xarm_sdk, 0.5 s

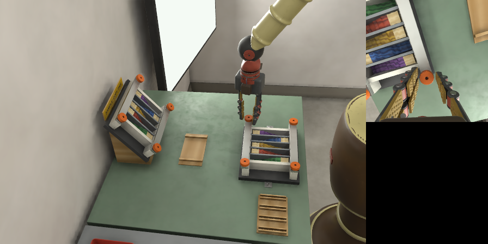R 503 -33 85, 0 0 -100, 97 -25 0, 38. Base. Camera 450 1081 1022, 20 -73 -65, -98 -19 -8
arm.set_servo_cartesian([503.3, -33.3, 85.2, 179.9, 0.0, 75.7])
arm.set_gripper_position(245)
base.move(0.0, 0.0, 0.0)

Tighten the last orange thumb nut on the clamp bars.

arm.set_servo_cartesian([503.8, -34.2, 85.8, 179.9, 0.1, 75.7])
arm.set_gripper_position(136)
